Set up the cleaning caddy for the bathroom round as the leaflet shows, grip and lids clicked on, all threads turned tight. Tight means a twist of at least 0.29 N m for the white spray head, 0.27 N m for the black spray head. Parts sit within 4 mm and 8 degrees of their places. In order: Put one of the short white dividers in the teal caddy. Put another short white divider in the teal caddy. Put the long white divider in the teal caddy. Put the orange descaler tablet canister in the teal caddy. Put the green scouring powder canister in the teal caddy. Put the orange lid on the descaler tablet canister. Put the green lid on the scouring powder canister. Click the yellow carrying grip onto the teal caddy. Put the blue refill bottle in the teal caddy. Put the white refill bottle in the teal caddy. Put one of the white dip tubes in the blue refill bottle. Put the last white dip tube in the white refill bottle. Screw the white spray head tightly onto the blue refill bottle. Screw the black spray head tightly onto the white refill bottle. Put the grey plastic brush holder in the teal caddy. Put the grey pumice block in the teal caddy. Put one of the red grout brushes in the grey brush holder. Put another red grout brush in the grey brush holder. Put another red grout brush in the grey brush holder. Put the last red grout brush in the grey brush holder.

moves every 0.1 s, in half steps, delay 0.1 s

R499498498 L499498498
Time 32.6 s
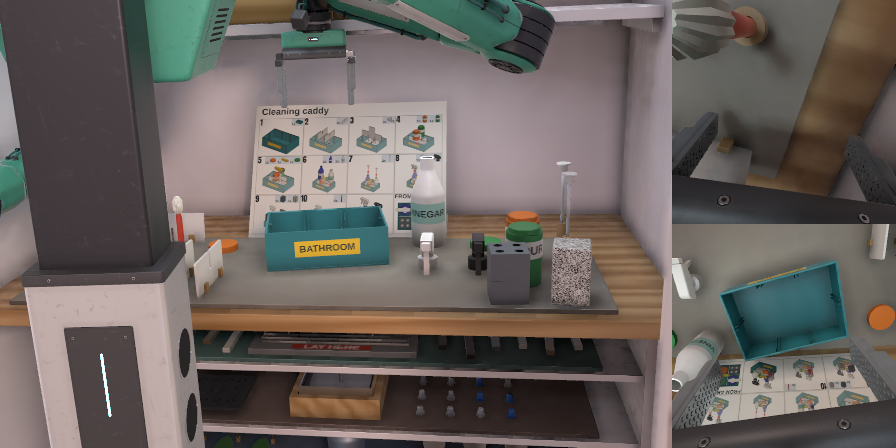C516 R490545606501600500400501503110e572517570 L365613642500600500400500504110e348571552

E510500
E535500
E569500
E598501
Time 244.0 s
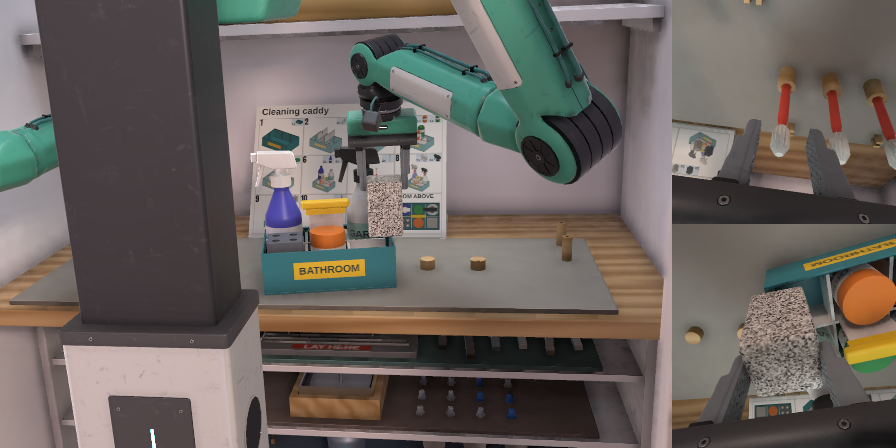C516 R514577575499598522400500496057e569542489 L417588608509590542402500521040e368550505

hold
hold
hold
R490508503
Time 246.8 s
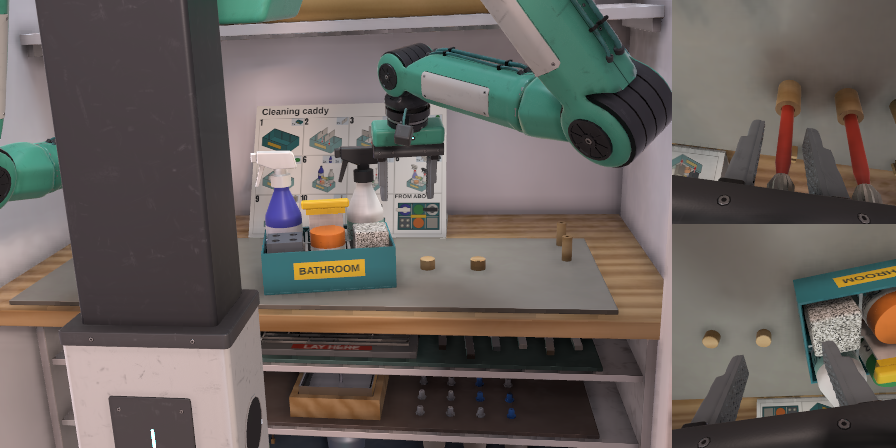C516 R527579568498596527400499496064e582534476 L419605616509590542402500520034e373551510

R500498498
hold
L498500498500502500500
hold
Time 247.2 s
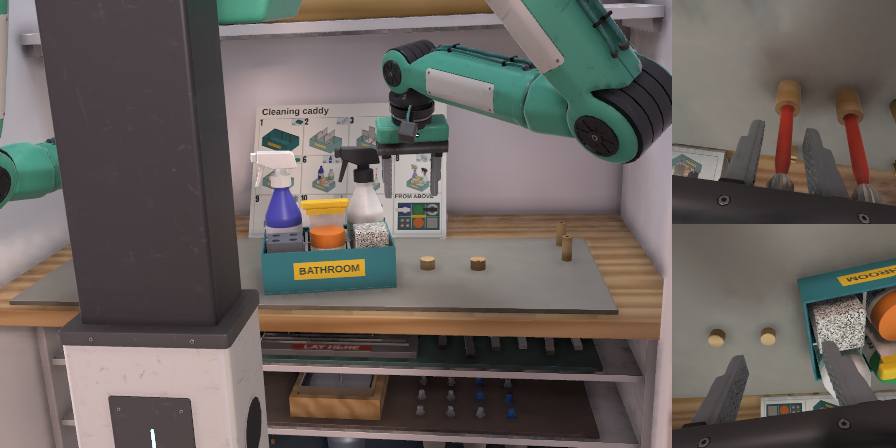C516 R528579567498596527400499497064e582534476 L419605616509590542402500521034e373551510

L500498498500500500496
hold
L500498498500500500496
hold
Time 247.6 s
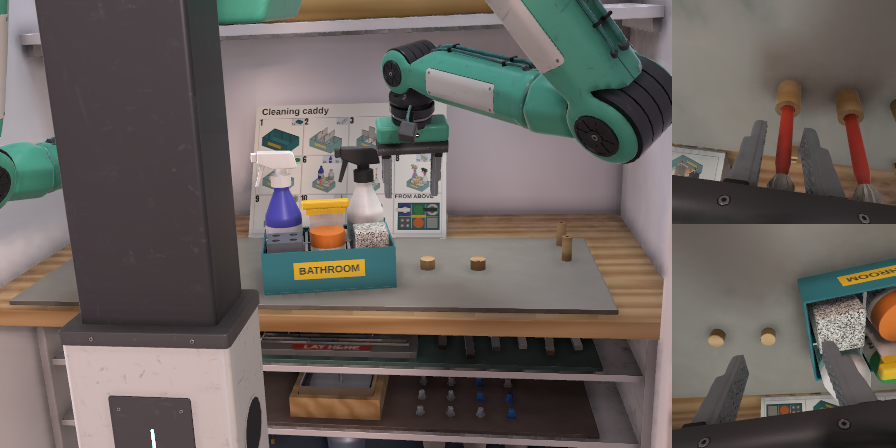C516 R528579567498596527400499497064e582534476 L419605616509590542402500521026e373551510

L498498500500500500496
hold
L500498498500500500496
hold
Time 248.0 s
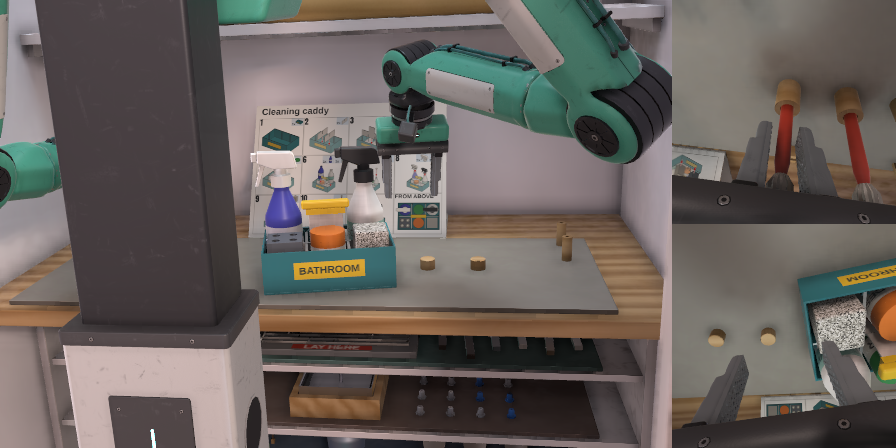C516 R528579568498596527400499496064e582534476 L419605616509591542402500521018e373551511

L500498498502500500496
hold
L498500498500500500497
hold
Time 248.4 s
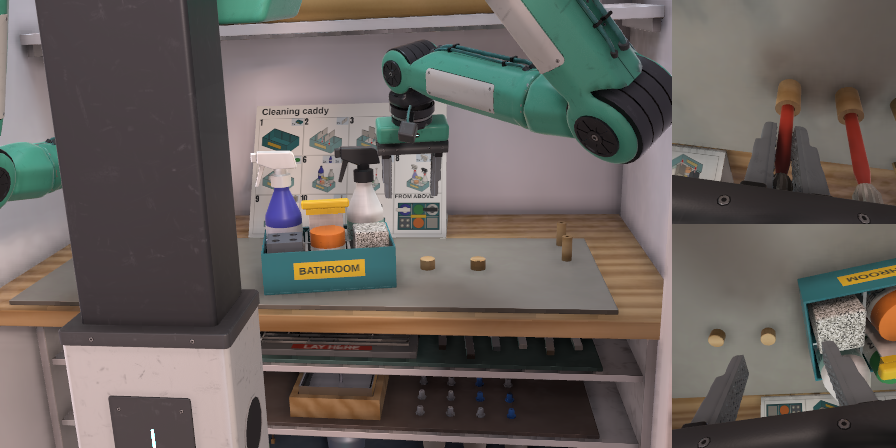C516 R528579567498596527400499496064e582534476 L419605616509590542402500521012e373551510

L498500498500500500497
hold
L500484498
L500454498
L500422498
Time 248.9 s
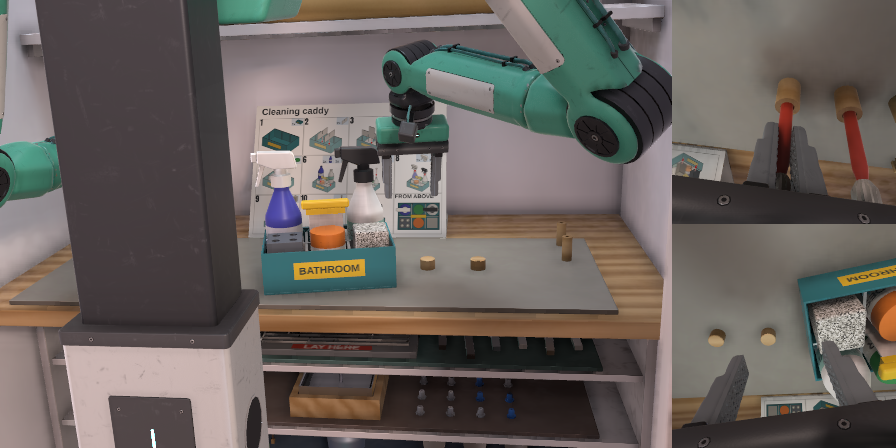C516 R528579568498596527400499496064e582534476 L419601616509590542402500521011e372551511

L499400496
L502402473
L503422439
L510446409
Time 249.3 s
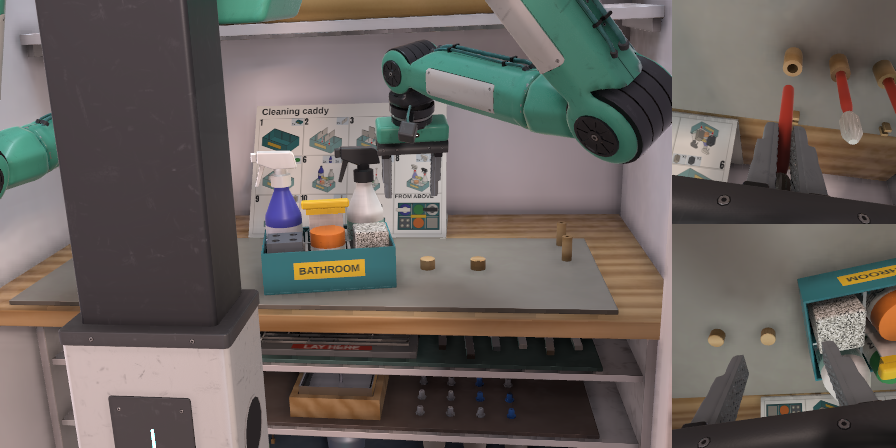C516 R528579568498596527400499496064e582534476 L419582610509590542402500521011e370550508

L525460401
L547474410
L572488426
L592500441
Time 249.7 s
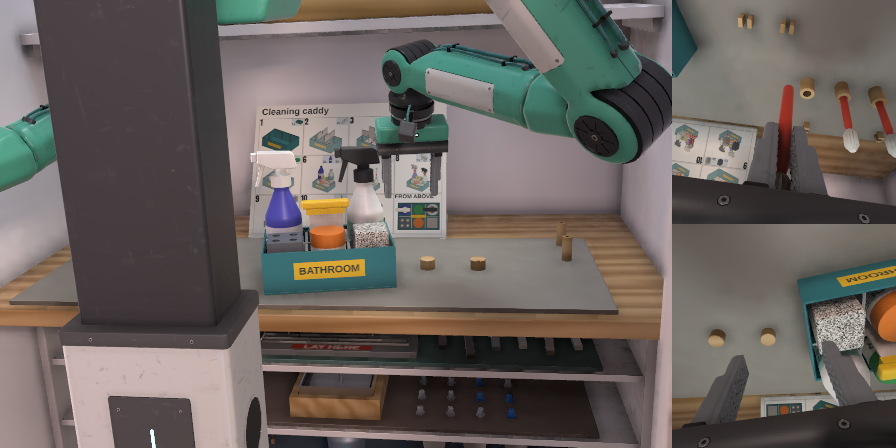C516 R527578567498596527400499497064e582534476 L429576592509590542402500521011e373551497

L602506452
L603508458
L605504460
L603500460
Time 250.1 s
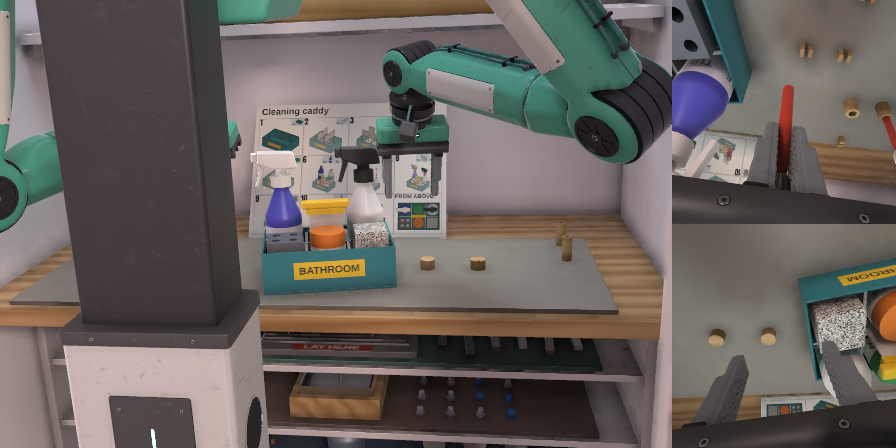C516 R528579568498596527400499497064e582534476 L450578583509590542402500521011e388554494

L598498463
L580502468
L559508477
L532508485
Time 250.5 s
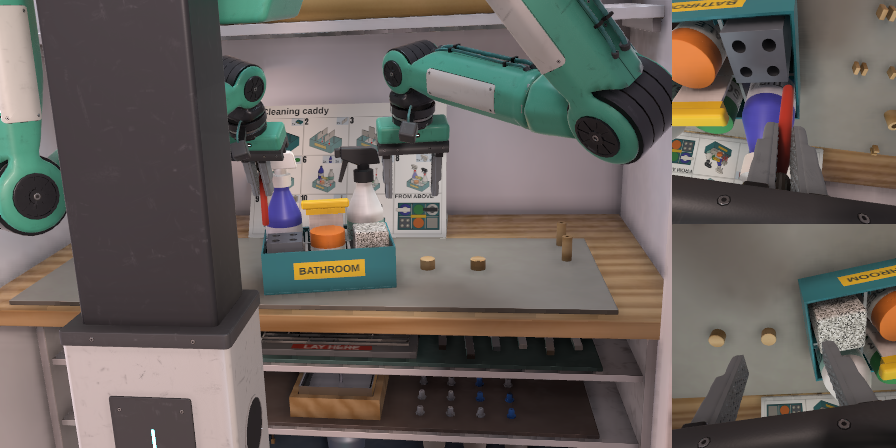C516 R528579567498596527400499497064e582534476 L468579577509590542402500521011e400554492

L511504492
hold
hold
hold
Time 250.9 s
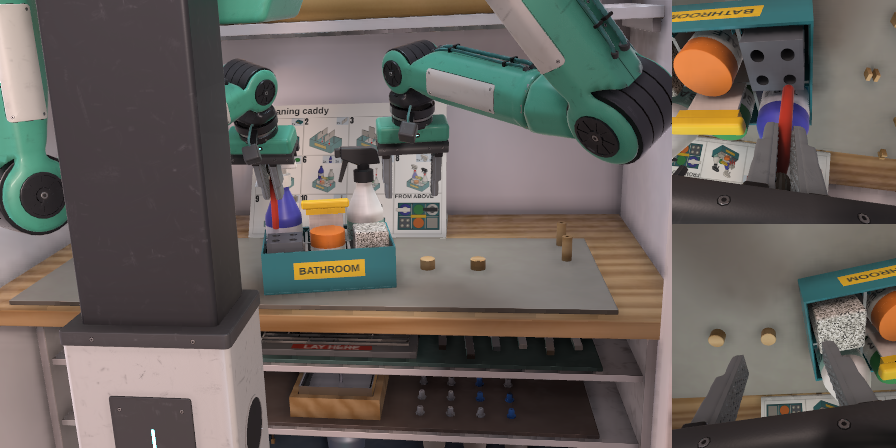C516 R528579567498596527400499496064e582534476 L470580577509590542402500521011e401554491

hold
hold
L496498499
hold
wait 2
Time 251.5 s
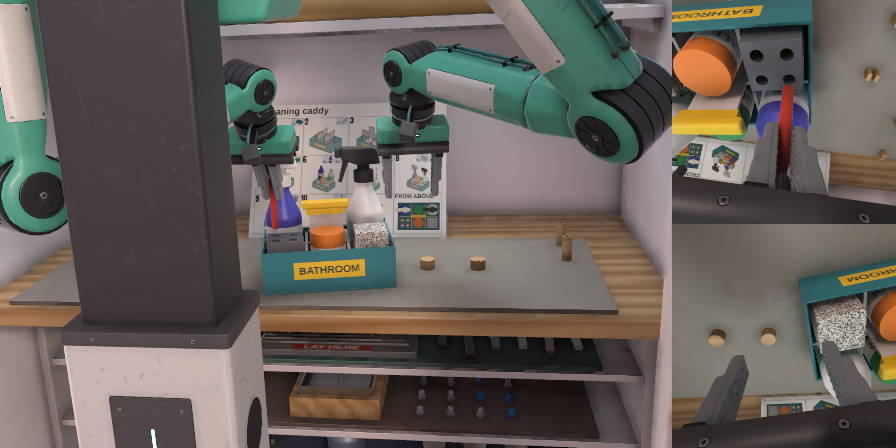C516 R528579567498596527400499496064e582534476 L469580577509590542402500521011e401554491

L498508498
L497518496e490500502
L497534496
L498544498
L498546498
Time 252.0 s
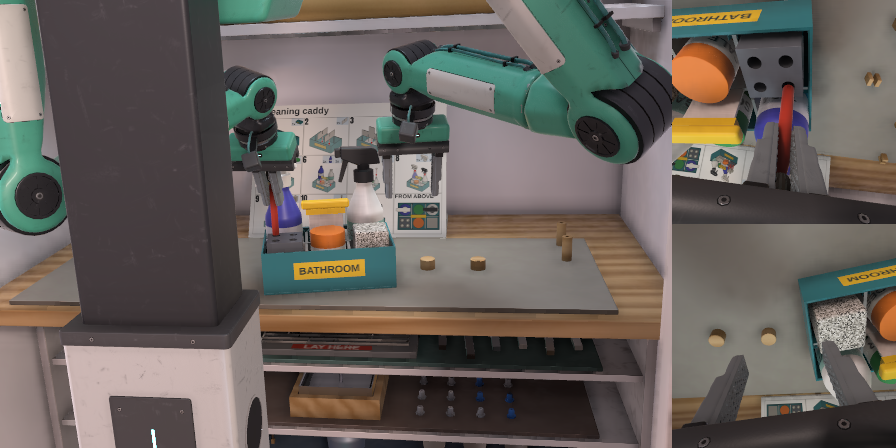C516 R528579567498596527400499497064e582534476 L469585576509590542402500521011e399554491

L498542498
L498534498
L498524498
L498512498
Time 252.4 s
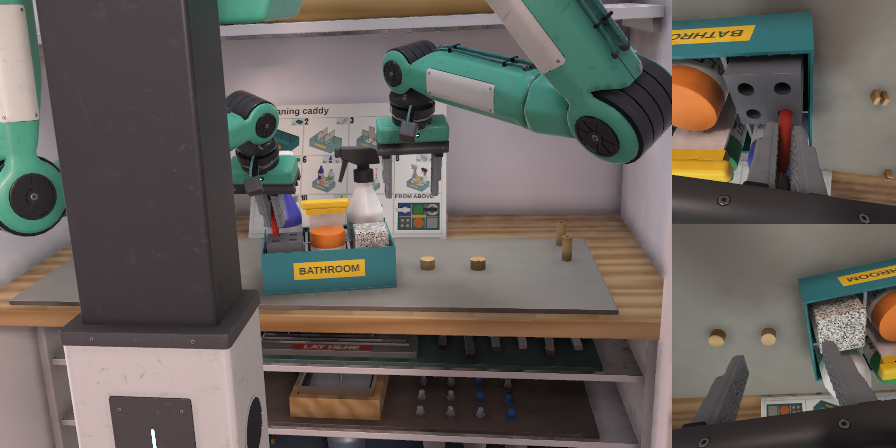C516 R528579567498596527400499497064e582534476 L469594576509590542402500521011e398554490

hold
hold
L498500498500498500523
L497494496
L496472486
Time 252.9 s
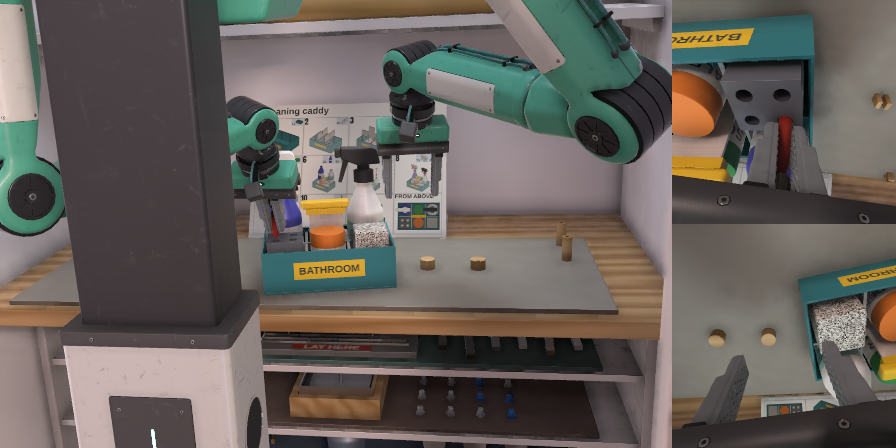C516 R528579567498596527400499496064e582534476 L469594576509590542402500520011e398554490

L490444473
L477424457498504500500
R497498496 L461418453496506501500e471496480
L429438489492508503500e454498505
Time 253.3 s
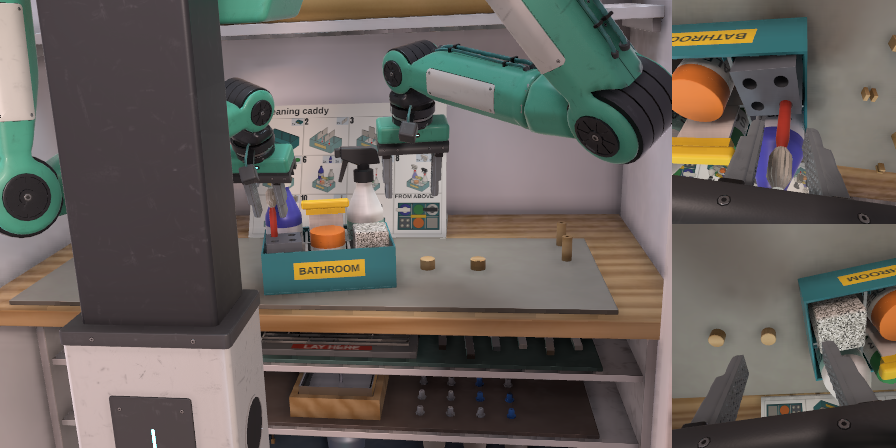C516 R528579567498596527400499496064e582534476 L467582570510591541402501522034e395553485

L404466533490510503500e443502535
L392484563490510503500e437502554
L394488573490510503500e438498560
L398484576493510505500e444494567
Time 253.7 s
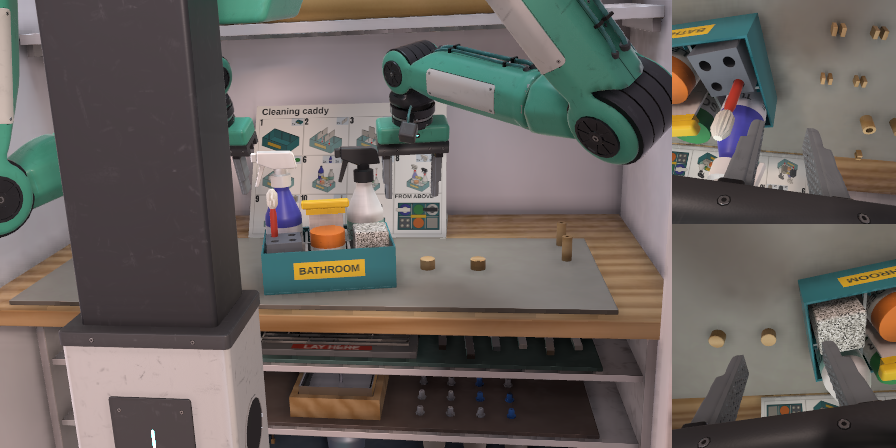C516 R528579568498596527400499496064e582534476 L445575579510594534404500530034e383553494

L402480576493510505500
L409472579492510503500
L412468584490510503500
L412478584490510503500
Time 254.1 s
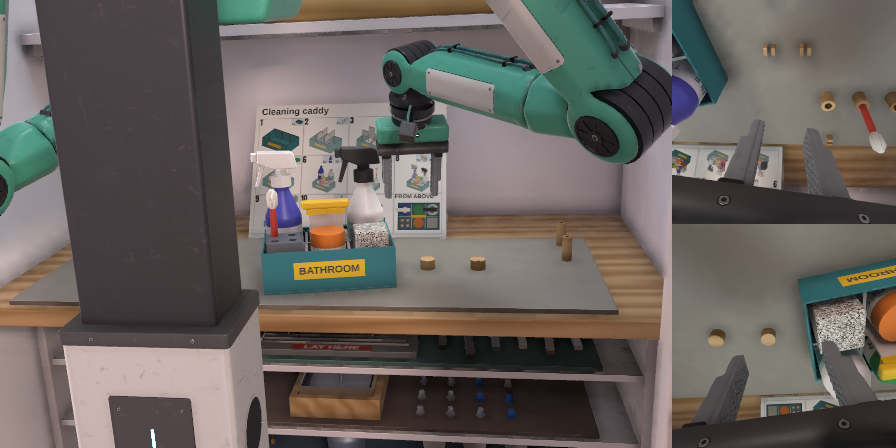C516 R528579567498596527400499496064e582534476 L428570594510595529407499536034e372551510

L409490581490510503500
L413506568492510503500
L423518554494508501500
L439522540496506501500
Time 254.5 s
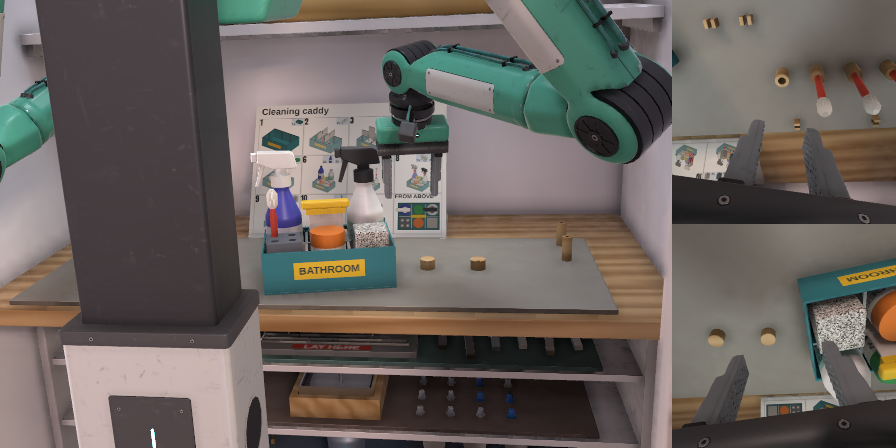C516 R527579568498596527400499496064e582534476 L410570610510597521410500543034e364546521

L454518527496504503500
L474508514
L491502505500502500500
L500500498
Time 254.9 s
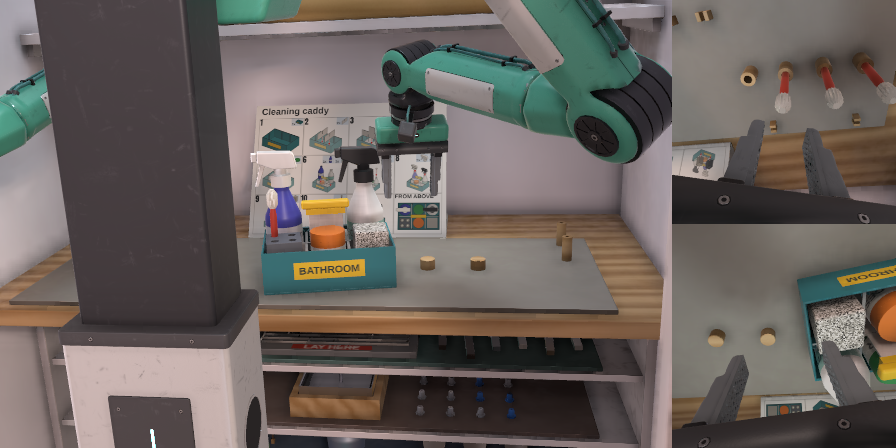C516 R527579567498596527400499496064e582534475 L402573615510598519411500545034e361545523

hold
hold
hold
hold
L502498498
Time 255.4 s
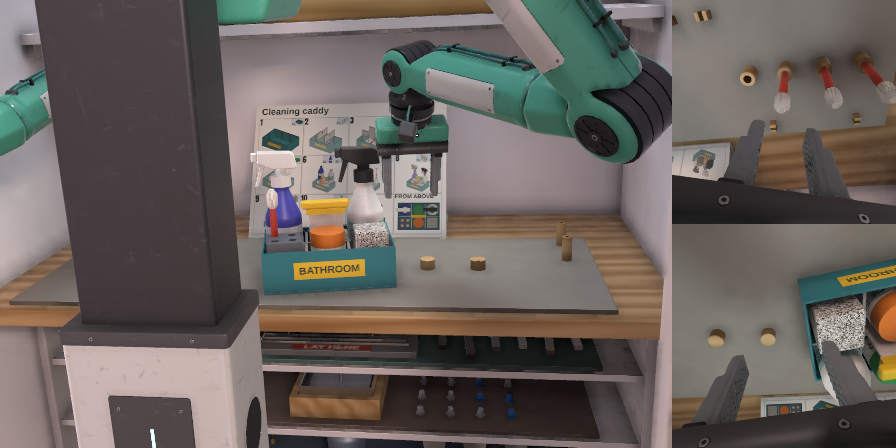C516 R527579567498596527400499496064e582534476 L402573615510598519411500546034e361545523

hold
hold
hold
L502528502
L507558507
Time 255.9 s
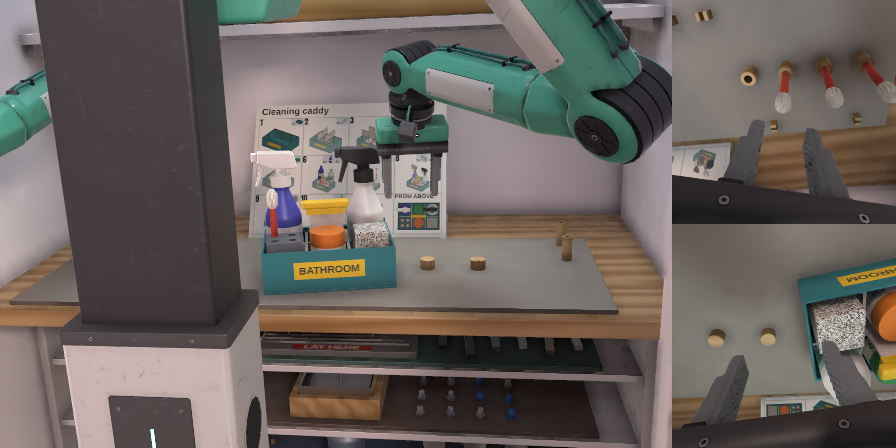C516 R527579567498596527400499497064e582534476 L402573615510598519411500546034e361545523

L507572509
L508564511
L505552507
L503538506
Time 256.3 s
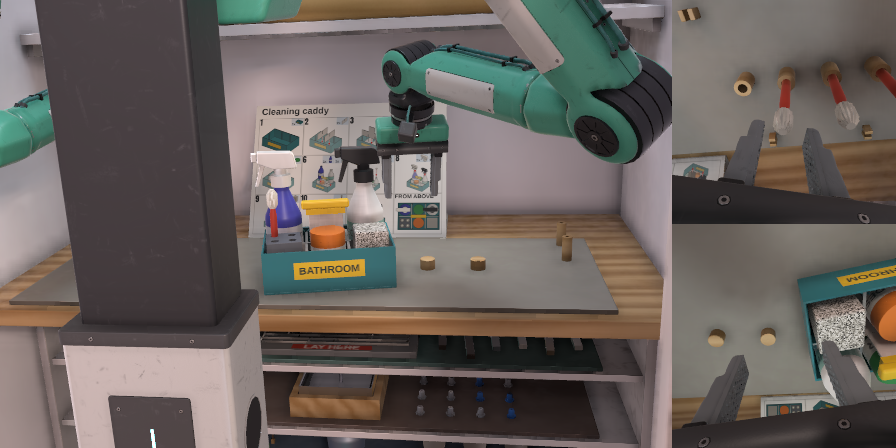C516 R527579567498596527400499497064e582534476 L404589617510598519411501545034e364546522

L500520502
hold
hold
hold
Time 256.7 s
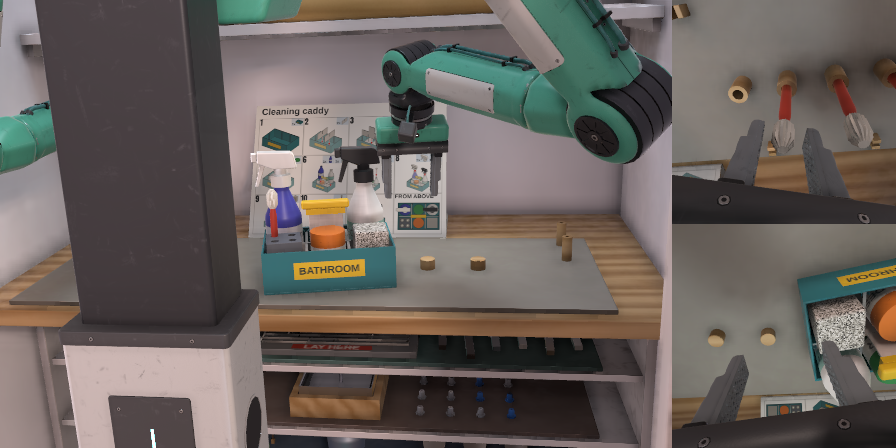C516 R527579567498596527400499496064e582534476 L404592618510598519411500545034e364546522

L500498498500500500496
hold
L500498498500500500496
hold
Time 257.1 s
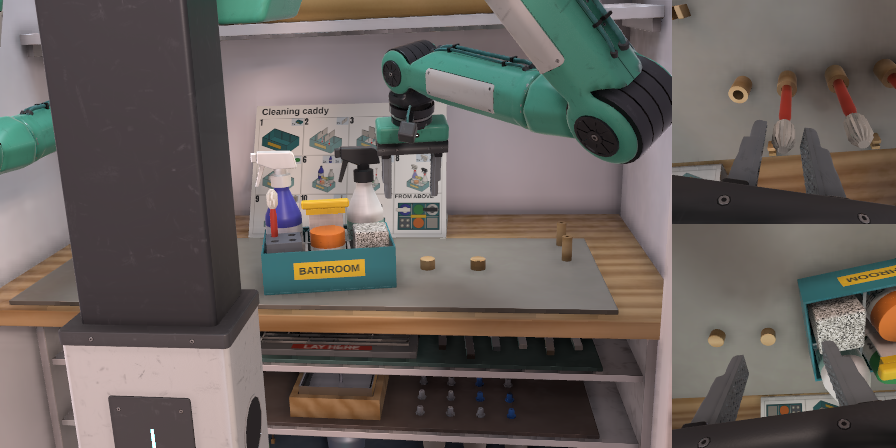C516 R527579567498596527400499496064e582534476 L404592618510598519411500545026e364546522

L500498498500500500496
hold
L500498498500500500496
hold
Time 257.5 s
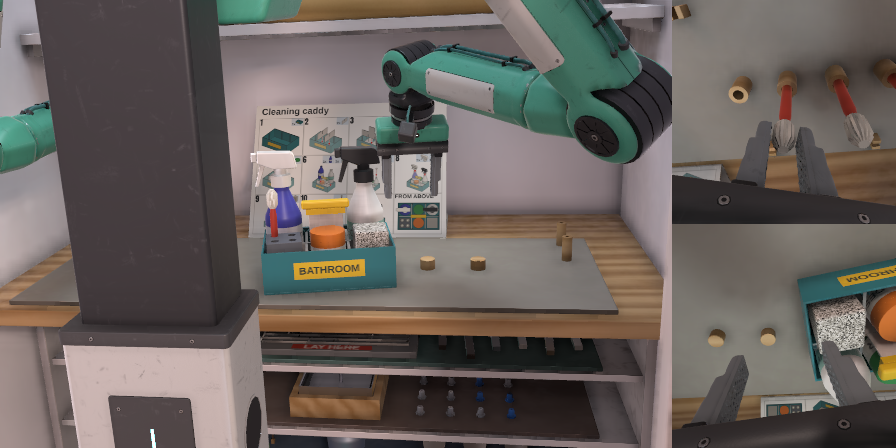C516 R527579567498596527400499497064e582534476 L404592618510598519411500545018e364546522

L500498498502500500496
hold
L498498498500500500496
hold
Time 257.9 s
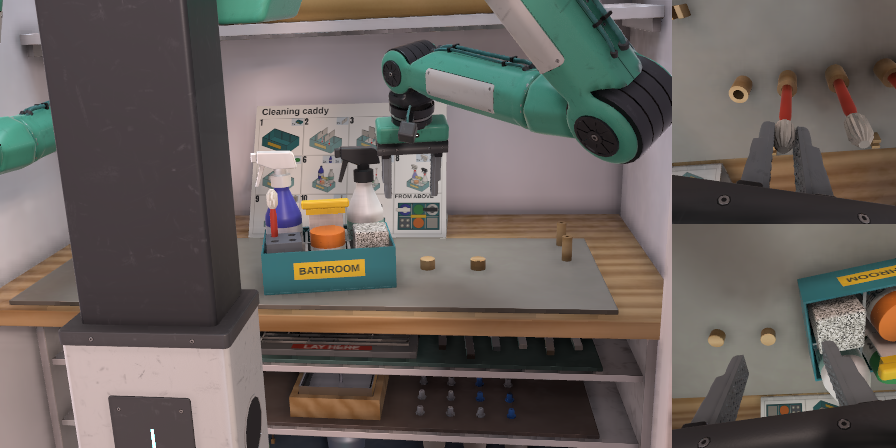C516 R527579567498596527400499496064e582534476 L404592618510598519411500546017e364546522

L500482500
L500456498
L500424498
L502404498
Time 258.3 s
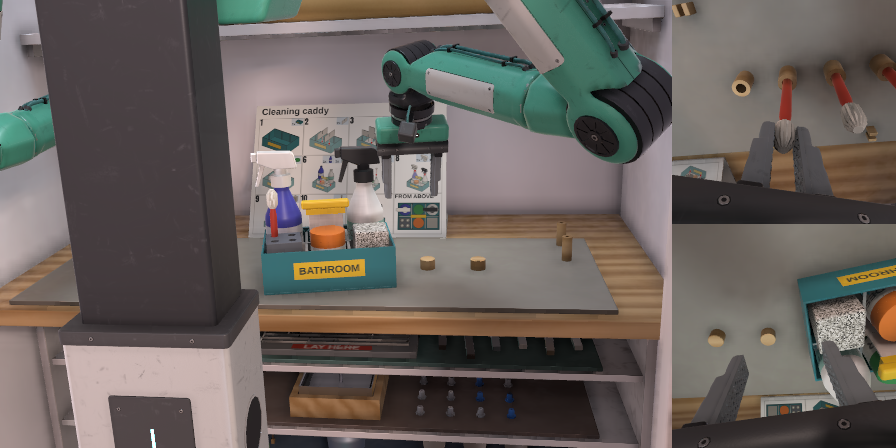C516 R527579567498596527400499497064e582534476 L404584618510598519411500546017e363546524

L521404489500504500500
L550426472500512500500
L576452454500518500500
L584474441500522500500e531512493
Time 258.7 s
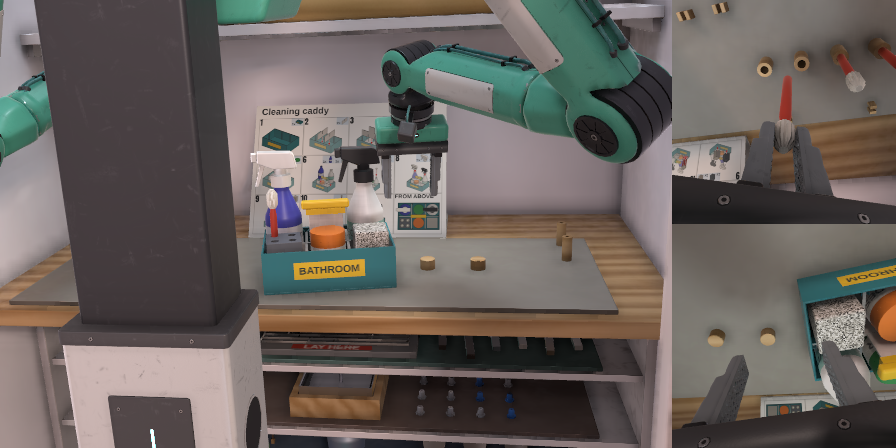C516 R527579567498596527400499497064e582534476 L413568613511598519415500552017e365545527

L584488430500522500500
L584496425500522500500
L581498423498522500500
L581498423498522498500
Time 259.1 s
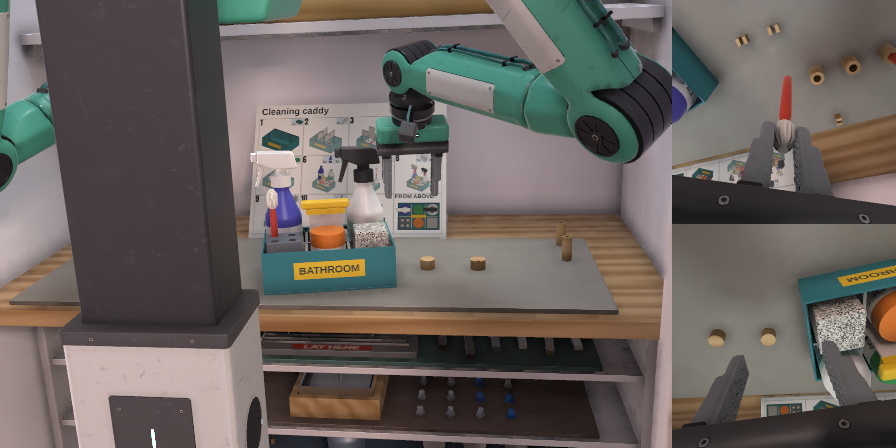C516 R528579567498596527400499497064e582533475 L431567598514598517424500565017e370548523

L579498423500522498500
L581496423500522498500
L580494425500522500500
L582492425500522500500
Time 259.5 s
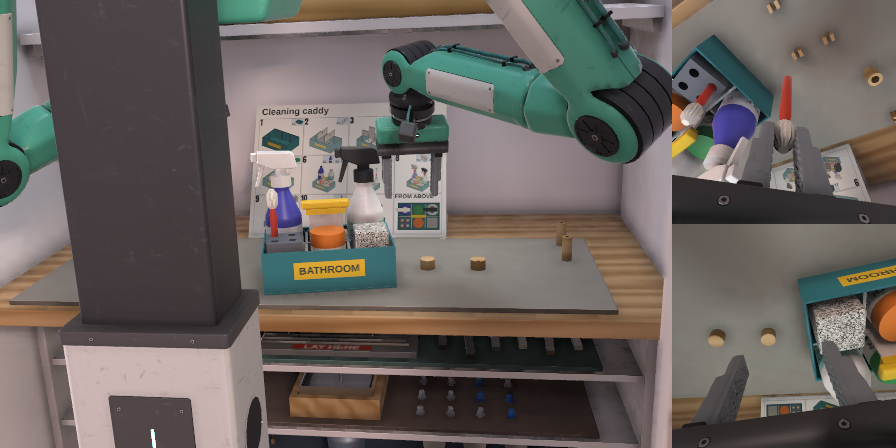C516 R528579567498596527400499497064e582533476 L450566581517598514436500577017e376550519

L581492423500522500500
L582492425500522498500
L582492429500524498500
L585492436500526500500
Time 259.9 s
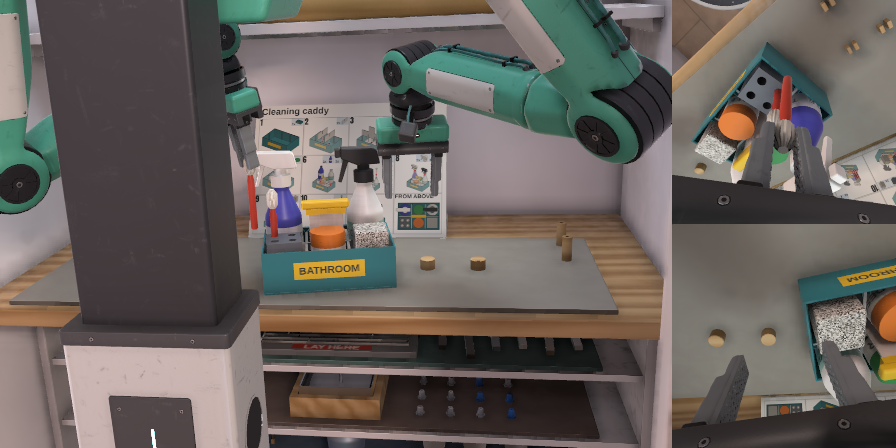C516 R528579567498596527400499497064e582533476 L466565568519598511448500586017e385552518

L575494472500528500500
L549500529498528498500
L524508563498522498500
L508512564500516498500
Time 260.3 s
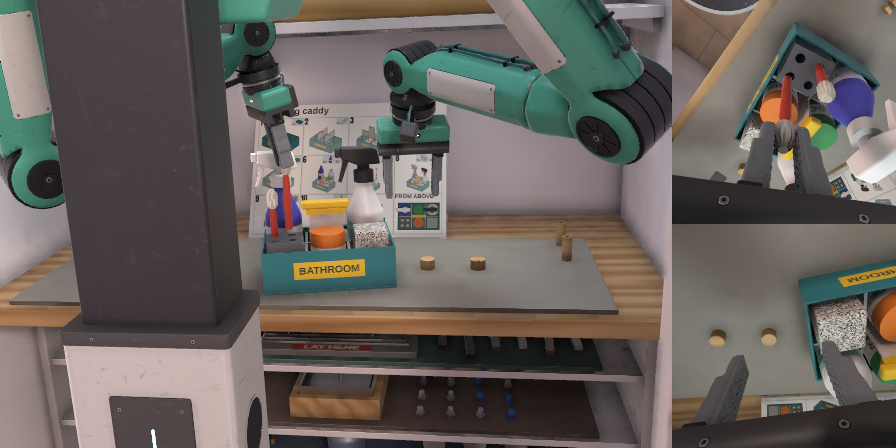C516 R528579568498596527400499497064e582534476 L478566572521598506466501594017e393551527

L498510541502508500500
L496504515
hold
hold
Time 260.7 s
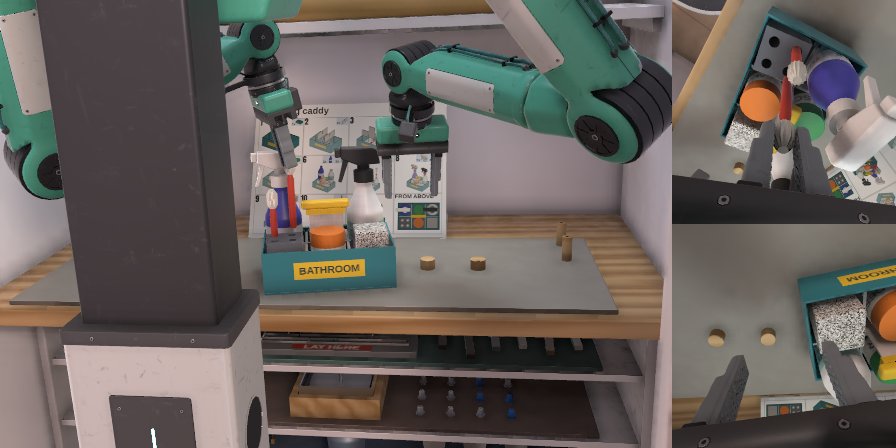C516 R528579567498596527400499496064e582533475 L478567576521598506469500595017e393550530

hold
hold
hold
L496500501
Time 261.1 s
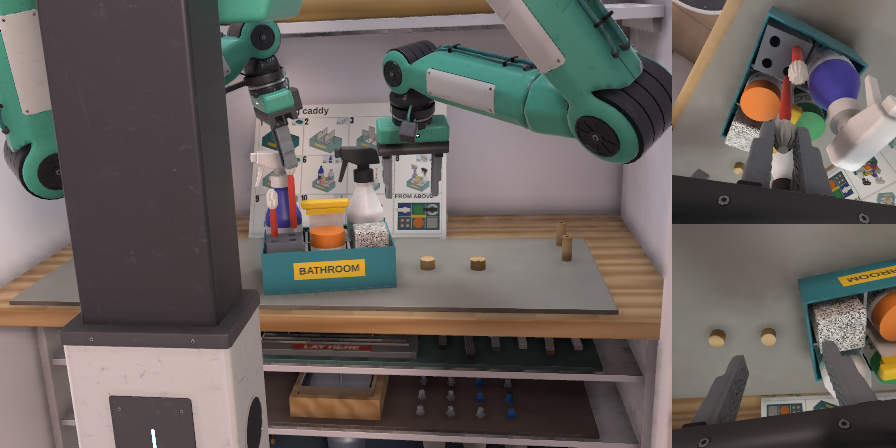C516 R528579567498596527400499497064e582533476 L478567576521598506468500595017e393550530

hold
L496498499
hold
hold
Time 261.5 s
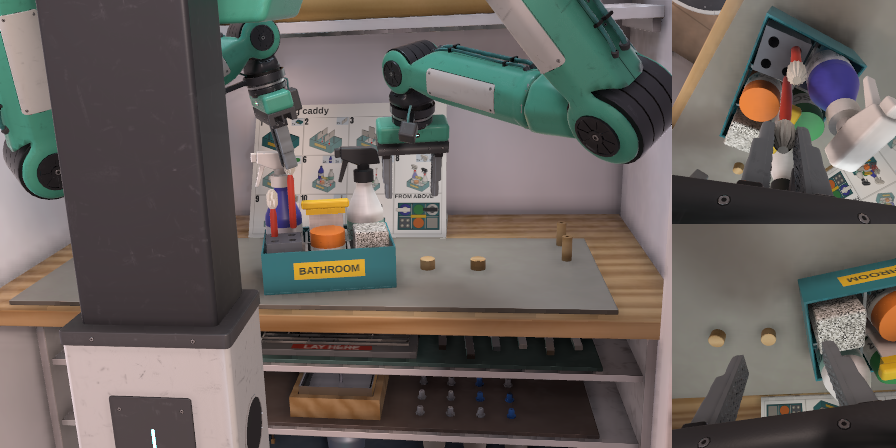C516 R528579567498596527400499496064e582533475 L477567576521598507468500595017e393550530

L498508498500502498500
L498518498e498502490
L497534496500502500500
L497544496
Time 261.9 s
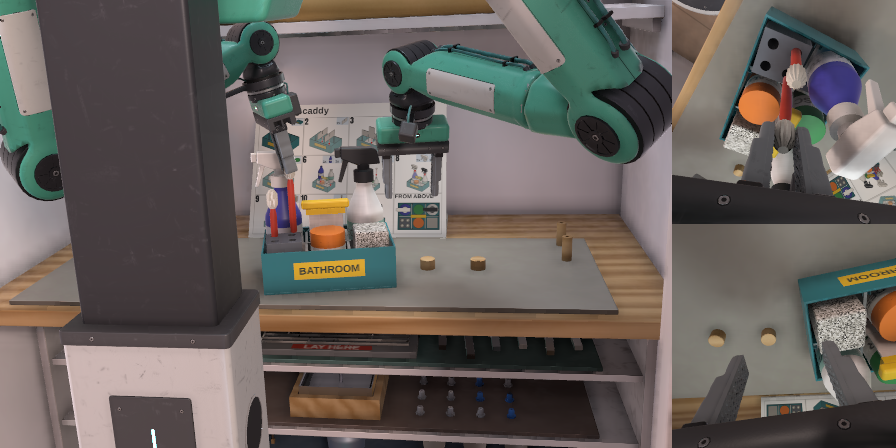C516 R528579567498596527400499497064e582533476 L478570576522597507470500595017e392550529

L495554497
L496562499
L494558499
L494558499
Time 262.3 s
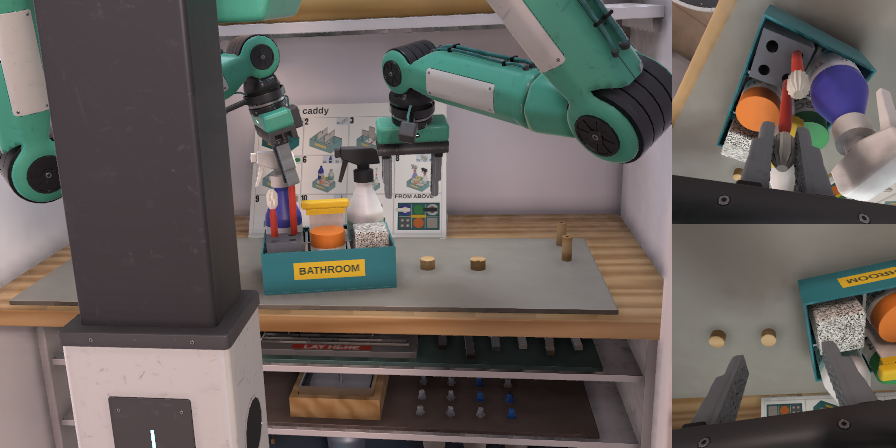C516 R528579567498596527400499497064e582533476 L478577576522597507470500595018e391551527

L495534497
L493526495
hold
hold
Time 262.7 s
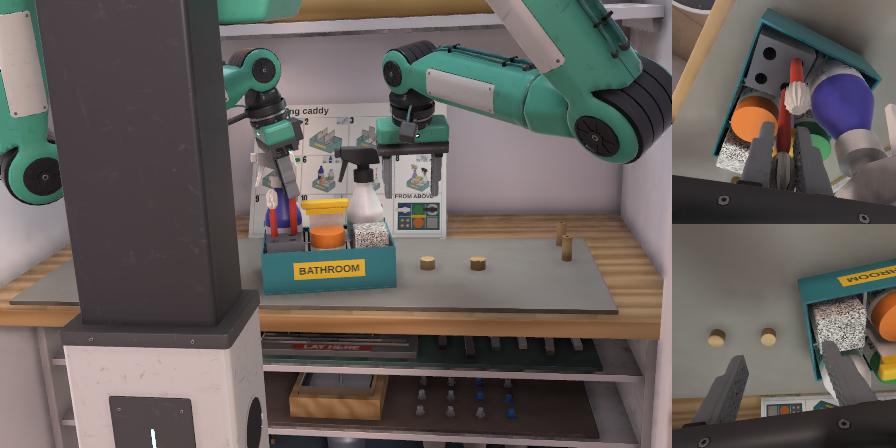C516 R528579567498596527400499496064e582534476 L477580576522597507470500595017e390551526

L496490499
L495466497498496502500
L497458490498470500500
L495470479500442500500
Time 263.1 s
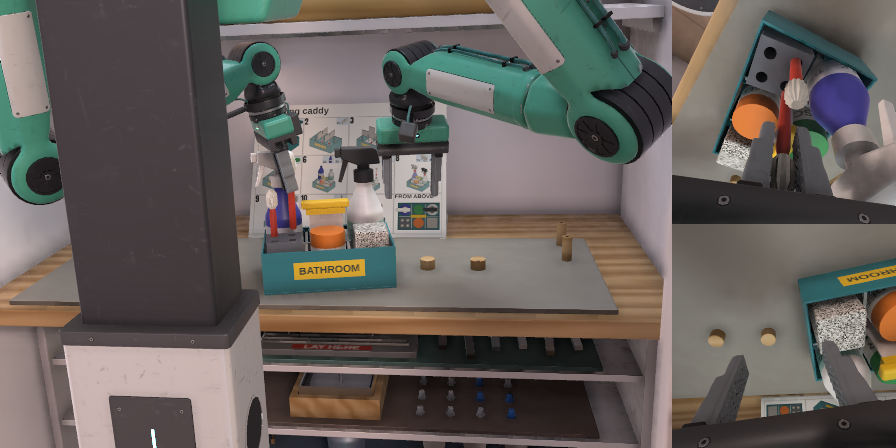C516 R528579568498596527400499496064e582534476 L477574575520598508457501590017e392551525

L492486471500426500500
L488496472500422500500
L482504476500420500500
L477508483500420502500
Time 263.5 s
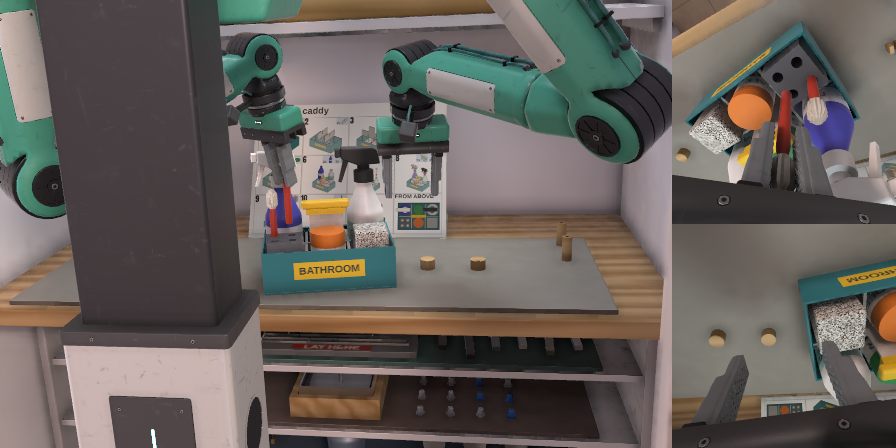C516 R528579567498596527400499497064e582533475 L475574570514598516419502559017e399554510

L474510488500424502500
L476510489500432500500
L478508491500444500500
L483506493502458500500
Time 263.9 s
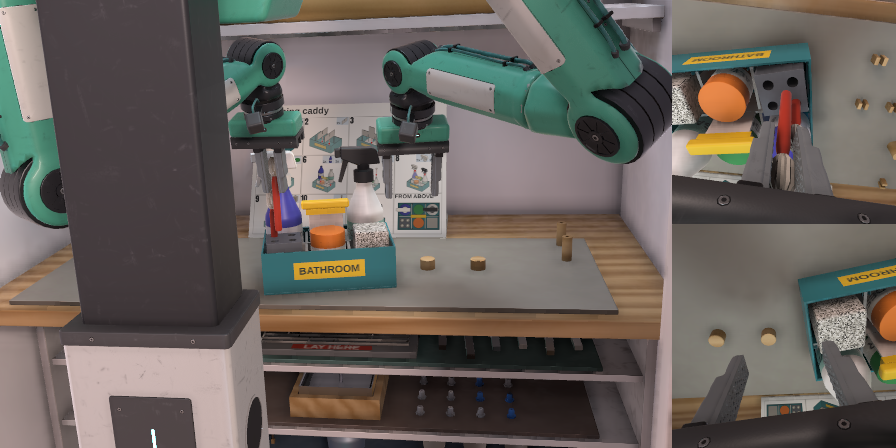C516 R528579567498596527400499497064e582533476 L470576569504598520401501513017e406554498

L489504496502476502500
hold
hold
hold
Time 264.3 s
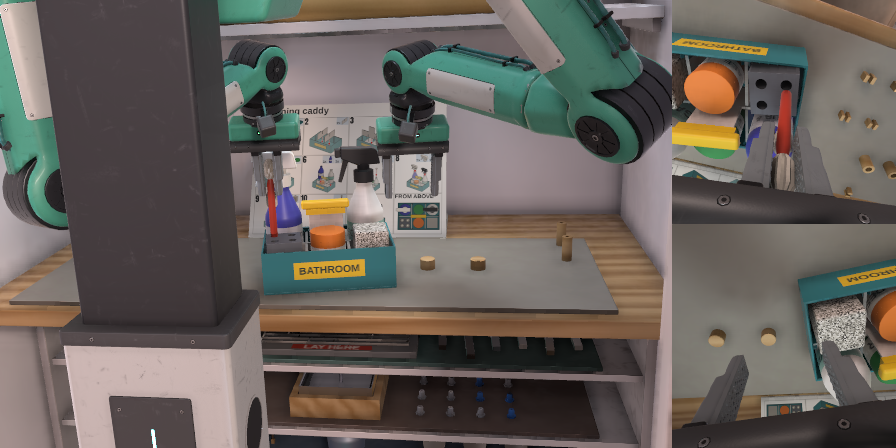C516 R528579567498596527400499496064e582534476 L469577568501598522400500503017e407554495

hold
hold
hold
L497498496
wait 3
L498502498498500498500
L500506498496500499500
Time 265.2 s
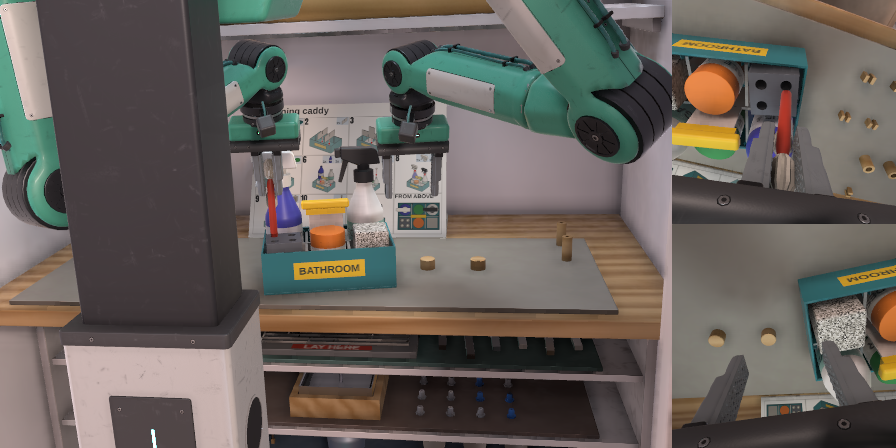C516 R528579567498596527400499496064e582533476 L469577568501598520400501503017e407554495

L500508498496502501500
L498508498
L498510498
L498510498
